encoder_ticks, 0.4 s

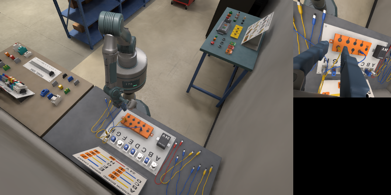R joints 24 33 130 35 26 -9, 412 -100 180, 4 25 -97, 73 65 20, 38. Torso joints 400. Base. Camera 1019 -147 1254, -52 18 -84, 25 97 5
2318,2421,3523,2444,2341,1943,38,400,0,0,2048

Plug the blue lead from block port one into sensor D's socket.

2391,2448,3482,2359,2447,1965,38,400,0,0,2048
